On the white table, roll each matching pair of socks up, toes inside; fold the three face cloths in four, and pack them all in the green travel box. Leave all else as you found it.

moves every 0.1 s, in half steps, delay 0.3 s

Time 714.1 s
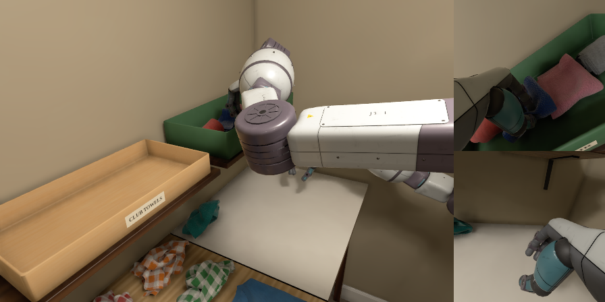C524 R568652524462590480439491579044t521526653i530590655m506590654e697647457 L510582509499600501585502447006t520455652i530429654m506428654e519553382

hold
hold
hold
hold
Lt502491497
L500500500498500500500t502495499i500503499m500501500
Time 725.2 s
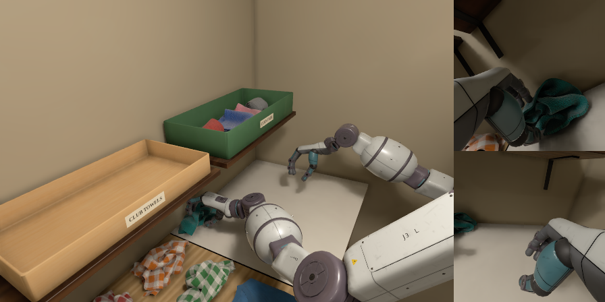C524 R568652524462590480439491579044t521526653i530590655m506590654e697647457 L465672480443579523573562472058t521481653i530403655m505403654e546621351

L492502497500508502500t500498500i500502500m500502500
L487502492500516502500t501496500m500501500
L485504490500520502500t501493500i500504500m500501500
L483502490500522502500t500498500i500502500m500503500
L487502492502524500500t500498500i500503500m500502500e476482467
L487502492502524500500e476482467
L487502492502524502500t500498500i500504500m500503500e479484469
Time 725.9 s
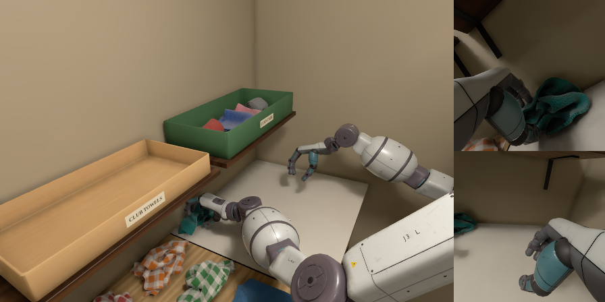C524 R568652524462590480439491579044t521526653i530590655m506590654e697647457 L463673479444578528569563464051t522476653i530406655m505404654e543619345

L489504493502524502500t500499500i500502500m500501500
L487500494504522502500t500495499i500504499m500502499
L487498494504522502500t500498500i500503500m500502500
L491502495504522502500t500496500i500504500m500505500
L491502493502524502500
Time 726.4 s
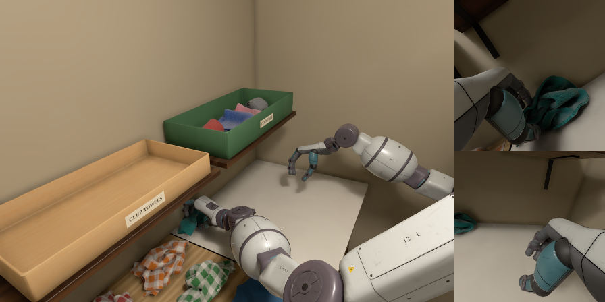C524 R568652524462590480439491579044t521526653i530590655m506590654e697647457 L460673478450577540559564451046t522475653i530410655m505408654e538616338

L491500493502524500500t500496500i500504500m500505500
L491496493502522500500t499500500i500501500m501500500
L493498495502522500500t500496499i500504499m500501500
L496498498502518500500t500491498i500506498m500503499
L496500496502514500500t501489498i500508498
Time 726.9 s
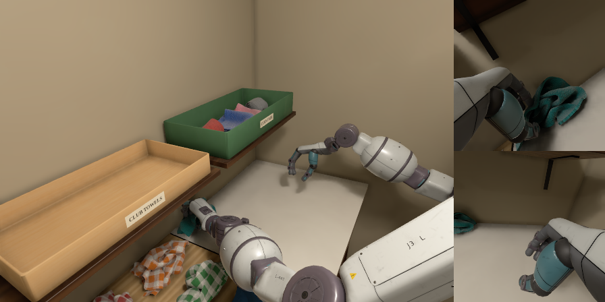C524 R568652524462590480439491579044t521526653i530590655m506590654e697647457 L458673477457575551548566442036t522470653i530415655m505413654e538616334

hold
Lt500495499m500502500
L498496500t500497499i499503500m500503500
Lt500497500
Lt500499500
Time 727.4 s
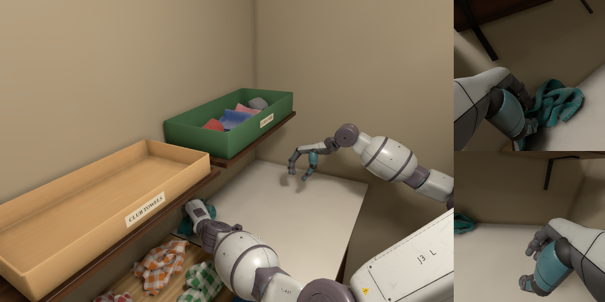C524 R569652524462590480439491579044t521526653i530590655m506590654e697647457 L457673476464574556540567438020t522460651i530422653m506416653e545622336

Li500501500m500501500
Li500502500m500502500
Li500501500m500501500
L498498500t499503501i500499501m500500501
L496494500500498500500t499506502i500495501m500498501
L494488499500496500500t499511502i501491501m500495501
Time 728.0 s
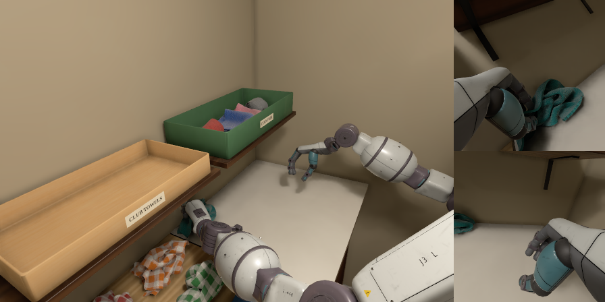C524 R569652524462590480439491579044t521526653i530590655m506590654e697647457 L457673476463574556540567438015t522458651i529425653m506420653e545623336

L492486497500494500500t499507502i501495501m500498501
L493490495498494500500t500507501i500494501m500496500
L493492495498494500500
L491488495498492500500
L493488495498492498500
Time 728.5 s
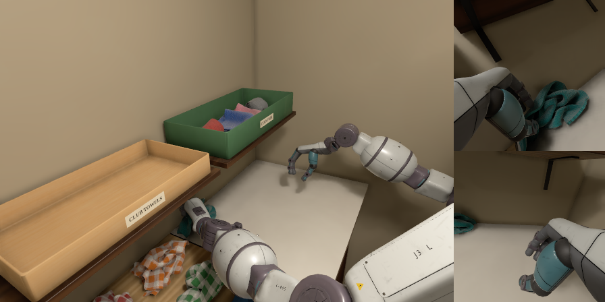C524 R568652524462590480439491579044t521526653i530590655m506590654e697647457 L456671476461574555543567439030t521467653i530417655m506416655e539616333

L491488493498494498500e475470491
L491490491498494498500e479474491
L493492493e485480494
L495492495500496500500
hold
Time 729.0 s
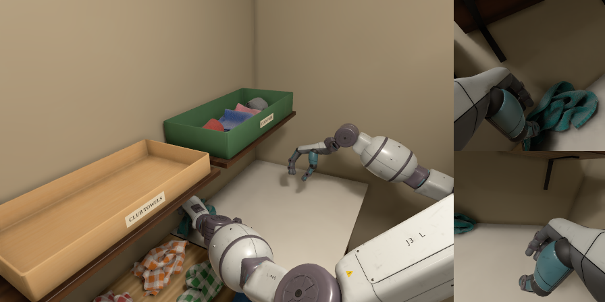C524 R568652524462590480439491579044t521526653i530590655m506590654e697647457 L453668474459575551547566441035t521470653i529414655m506414654e532609331

hold
hold
hold
hold
L498502498498500500500t500498500i500502500m500501500
L498502498498500498500t500495499i500503499
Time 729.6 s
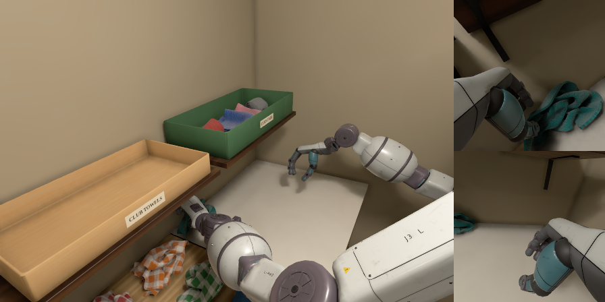C524 R568652524462590480439491579044t521526653i530590655m506590654e697647457 L452667473458575551548566442035t521470653i529414655m506414654e531608331

L496502496t500492499i500505499m500502500
L498506496t500497500i500504500m500502500
L496506496498498500500t500502500i501500500
L498504498t500499500i500501500
L498500500498500498500t500500501i500501500m500501500
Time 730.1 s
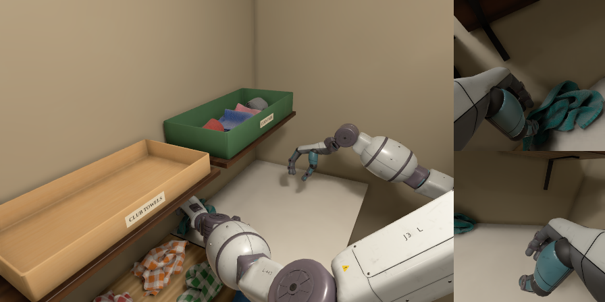C524 R568652524462590480439491579044t521526653i530590655m506590654e697647457 L452668472459576550548565441026t522464653i529419654m506416654e531607331

L500506498t500497500i500504500m500504500
L498504498t500496500i500504500m500505500
L498504496t500495500i500504500m500505500
L500504496498500500500i500504500m500505500
L500502496t500496500i500504500m500505500
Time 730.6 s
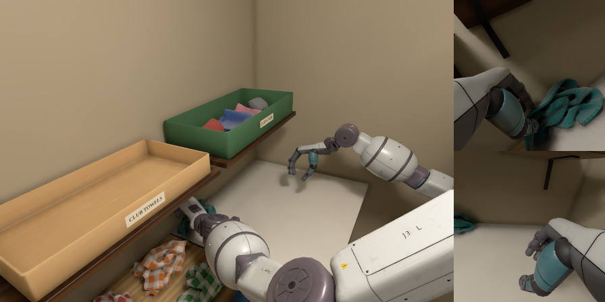C524 R568652524462590480439491579044t521526653i530590655m506590654e697647457 L452668472459577549549564441022t522463653i530422654m506420654e530606331

Lt500496500i500504500m500505500
L500504496t500496499i500502500m500501500
Lt500492498i500504499m500502499
Lt501488497i500507498m500503499
Lt501490497
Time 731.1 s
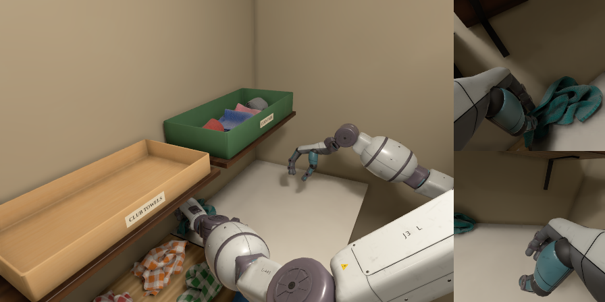C524 R568652524462590480439491579044t521526653i530590655m506590654e697647457 L452669471459578548549563440010t522457653i530427655m506427654e530606330

hold
Lt500493498i500506498m500502499
hold
hold
hold
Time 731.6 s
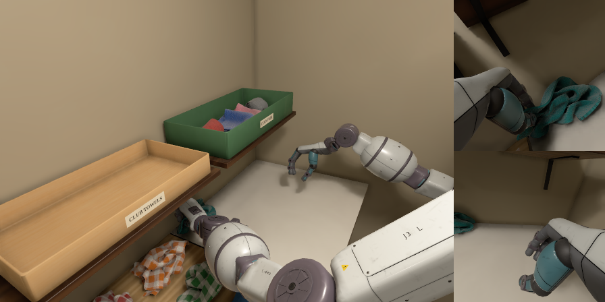C524 R568652524462590480439491579044t521526653i530590655m506590654e697647457 L452669471459578548549563440001t522452652i529430654m505430654e530606330

Lt500493498i499507498m500502500
hold
hold
Lt501492497m500503499
Li500507498
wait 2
R500498500 L510492499498500498500
R500496500 L520482500
R500494498500500502500 L536466498496498496500
R500496496 L551460498495498495500
R503496494500500502500 L557456493495496495500e467446470
R503494494500500502500 L561458493495498495500e471450472
R503496492498500504500 L561460491493498495500e477456475
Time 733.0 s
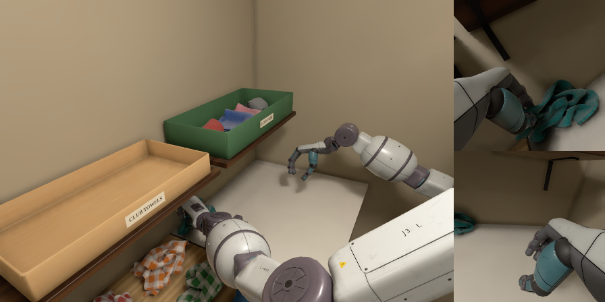C524 R568652523461590480439491579044t521526653i530590655m506590654e697647456 L457665471461579547551561440001t522452652i530430654m505430654e526600326

R501496492496500504500 L563464491491498495500e481462478
R501494492495500505500 L565464492491498495500
R501492492495500505500 L566466490491498495500
R501490490495498505500 L566464488490498497500
R501488490495498507500 L566464486490498497500e488470486
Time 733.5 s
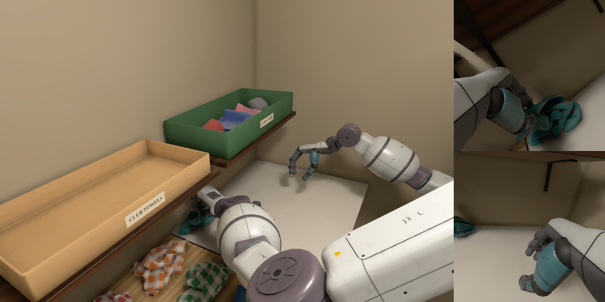C524 R569650522459589479439491579044t521526653i530590655m506590654e698647455 L472655468462583541555556438001t522452652i530430654m505430654e520590320

R501490488495500507500 L566466486490498497500
R501490488495500507500 L564466485490498497500
R502490486495500507500 L562466483488498497500
R502488486493498507500 L563464479488498497500e491476493
R502488482491498507500 L567464478490498497500e491478493
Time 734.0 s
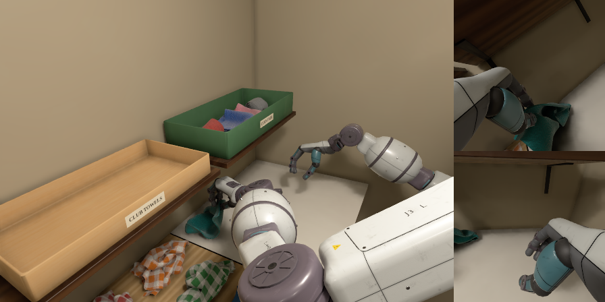C524 R569647519454585475439490579044t521526653i530590655m506590654e699648453 L489647465464587534557550435001t522452652i530430654m505431654e518584316

R500484480491498509500 L570464474490498499500e493482493
R501486476491498509500 L570466472490498499500e495486495
R501482476491498511500 L570464470490498499500
R501482476491498511500 L566464472490498499500
R501484474491498511500 L562464473488498499500
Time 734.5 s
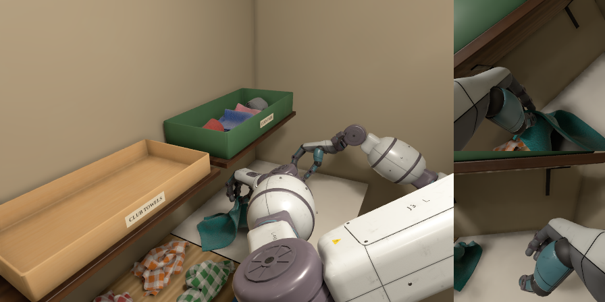C524 R569644514449580469439491579044t521526653i530590655m506590654e700649450 L506638458464590526559543432001t522452652i530430654m505431654e516580314

R501482474491498511500 L553458478488496499500e490484513
R503484474491498509500 L546456483488496499500e490480519
R501484474491496509500 L537452492490498499500e487478525
R501484476491496509500 L529450497490498499500e489478527
R501488474491498509500 L520444498488498499500e486476531
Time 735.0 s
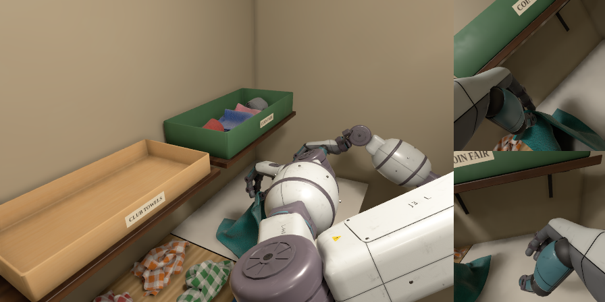C524 R569639507442572462438492578044t521526653i530590655m506590654e702650445 L521629451465592517561537430001t522452652i530431654m505431654e515577315

R499486474491498509500 L518438500488496501500e486472535
R499488472491498509500 L518434500490496503500e485468539
R501486474491498509500t500501500 L518430502490496503500i500506498
R501486474491498509500 L514424502490498503500
R499488474491496507500e518498498 L514422502487498505500
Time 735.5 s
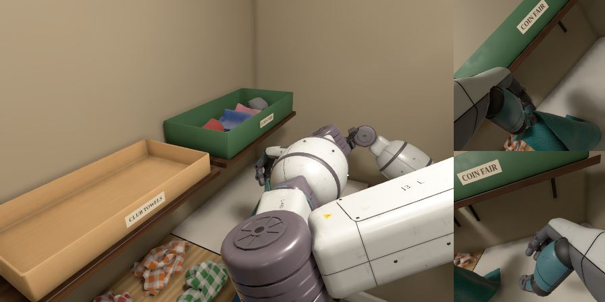C524 R569636500438565455437493577044t521526653i530590655m506590654e703651440 L528615449465593508563530428001t522452652i530431654m505431653e512571322

R499488472491496507500e534492516 L510418501487496505500
R501490474493496507500e535492514 L510416503489496505500
R501494476493498507500e518498498 L507428505492496503500
R498492482495498505500 L504442502492498503500
R499496488496498504500 L500466502
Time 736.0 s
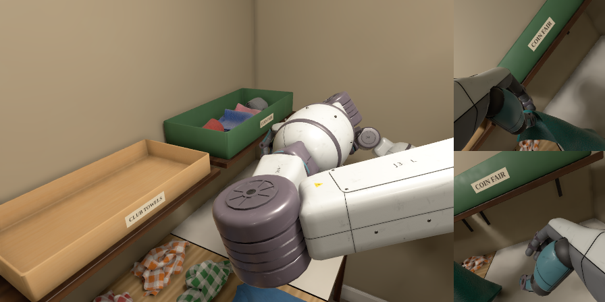C524 R568632493435557450436494576043t521527653i530590655m506590654e708650440 L531596449461592499563526427001t522452652i530431654m505431653e509561332

R499498494
R500500498
hold
L502500500500500502500
hold
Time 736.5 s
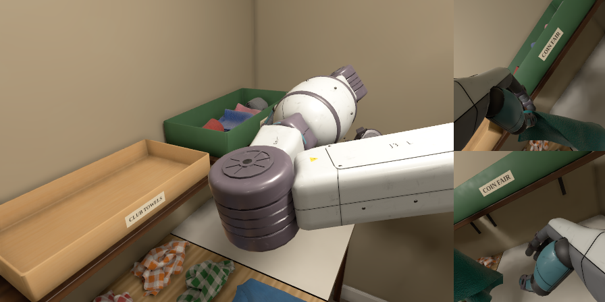C524 R568631490434553447435494576043t521527653i530590655m506590654e709650439 L532586449460592495564523427001t522452652i530431654m505431653e508557336

L500500500
hold
hold
hold
hold
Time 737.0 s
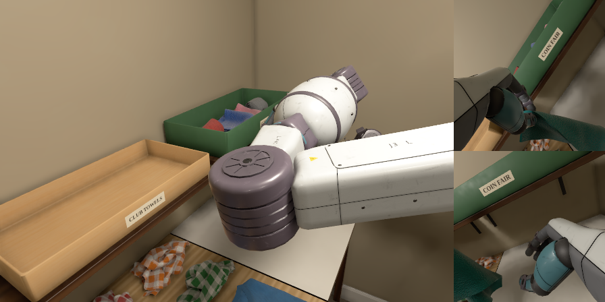C524 R568631490434553447435494576043t521527653i530590655m506590654e709650439 L532586449459591495564524427001t522452652i530431654m505431653e508557337

R500502500 L500498500
R500504500
hold
hold
hold
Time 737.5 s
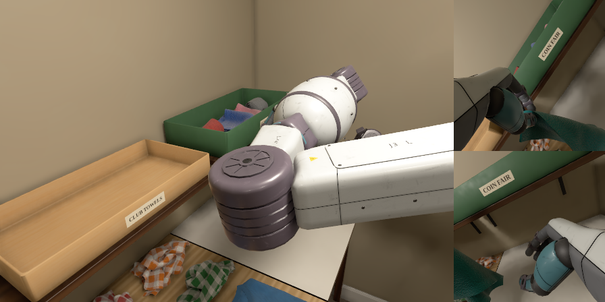C524 R568631490434553447435494576043t521527653i530590655m506590654e709650439 L532586449459591495564524427001t522452652i530431654m505431653e508556337

hold
hold
hold
L500498500500506500500
L500496500500512500500
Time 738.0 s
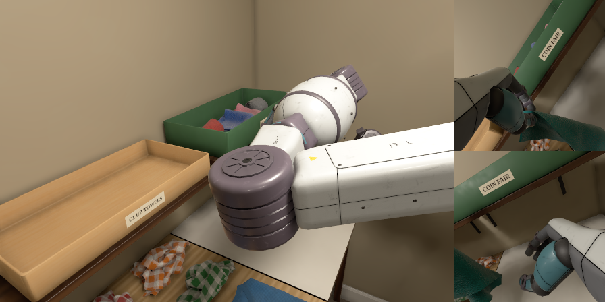C524 R568631490434553447435494576043t521527653i530590655m506590654e709650439 L532586449459591495564524427001t522452652i530431654m505431653e508556337

L500494496500520498500e497486461
L501492494500526498500
L501492494500530498500
L500492496500532500500t500490497
L500492496500532498500
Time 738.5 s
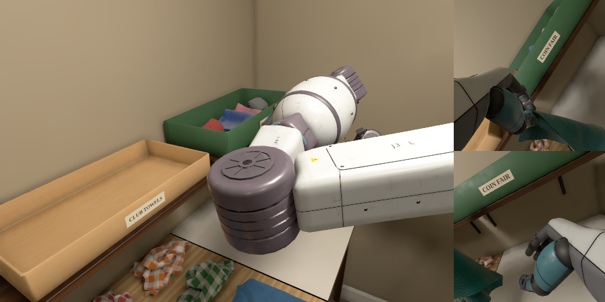C524 R568631490434553447435494576043t521527653i530590655m506590654e709650439 L532585450459591498556524421001t522452652i530431654m505431653e508554330

L500492496500530498500
L500494496500530498500
L500494496500530498500
L500492496500530498500e506484450
L498492496502528498500e506482452
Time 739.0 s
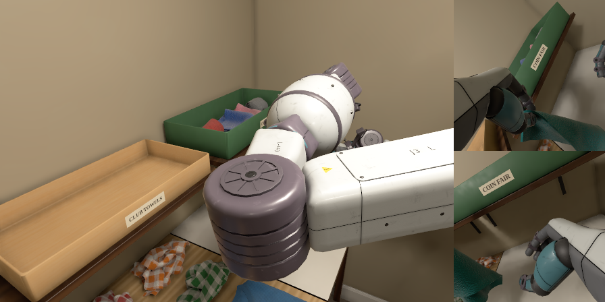C524 R568631490434553447435494576043t521527653i530590655m506590654e709650439 L532583449460591509534523409001t522452652i530430654m505431653e508552317

L498492496502528498500
L500496496500528498500
L498492496500528500500
L498492498500528500500
L498494498502528500500
